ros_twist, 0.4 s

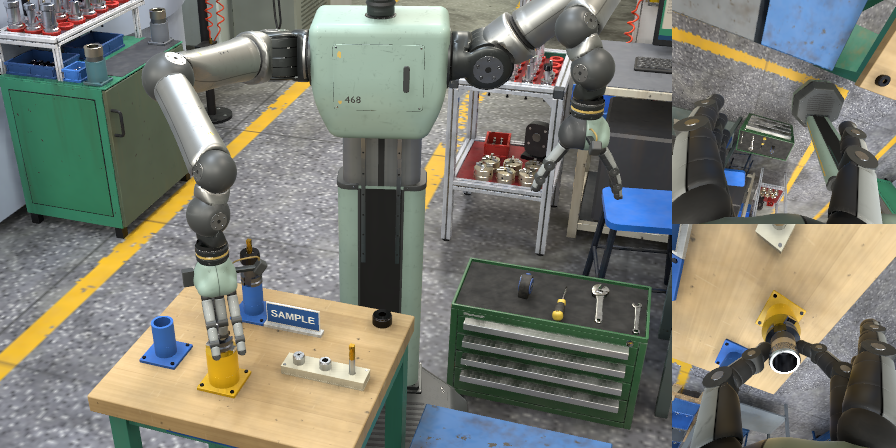R 643 -268 133, 4 1 -100, 92 39 5, 25, tips 0 -23 144, 23 88 140, 0 20 146, -23 88 140. L 413 396 334, 0 0 -100, 0 -100 0, 126, tips 0 76 145, 23 -74 147, 0 -74 147, -23 -74 147. Base. Camera 1929 85 1087, -87 -9 -49, -9 100 -2

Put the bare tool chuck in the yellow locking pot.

right_twist: {linear: {x: 0.000, y: 0.000, z: 0.002}, angular: {x: -0.01, y: -0.01, z: -1.02}}
right_gripper: {position: 0.010}
right_thumb: {thumb_x: 0.000, thumb_y: 0.029, thumb_z: -0.016}
right_index: {index_x: 0.000, index_y: -0.001, index_z: -0.002}
right_middle: {middle_x: 0.000, middle_y: -0.039, middle_z: -0.031}
right_ring: {ring_x: 0.000, ring_y: -0.005, ring_z: 0.003}
left_twist: {linear: {x: 0.000, y: 0.000, z: 0.000}, angular: {x: 0.00, y: 0.00, z: 0.00}}
left_gripper: {position: 0.126}
left_thumb: {thumb_x: 0.000, thumb_y: 0.000, thumb_z: 0.000}
left_index: {index_x: 0.000, index_y: 0.000, index_z: 0.000}
left_middle: {middle_x: 0.000, middle_y: 0.000, middle_z: 0.000}
left_ring: {ring_x: 0.000, ring_y: 0.000, ring_z: 0.000}
cmd_vel: {linear: {x: 0.000, y: 0.000}, angular: {z: 0.000}}
